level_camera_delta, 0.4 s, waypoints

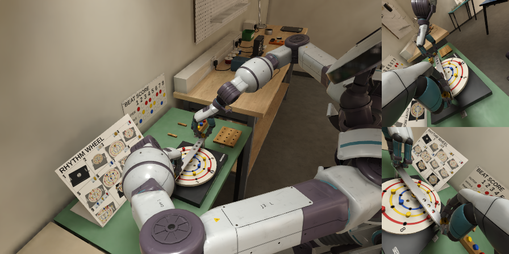R 37 787 1000, 0 100 0, -100 0 8, 15, tips 21 41 152, 34 78 154, 9 77 153. L -104 787 731, -2 100 1, -45 0 -89, 16, tips 23 -40 152, 34 -75 154, 9 -78 154. Base. Camera 923, -2 60 80, 100 4 0

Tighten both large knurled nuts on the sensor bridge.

R499501498501585500485t504525491i497487496m500489496 L498500504499584499485t499480493i498508497m500509496 B500500500
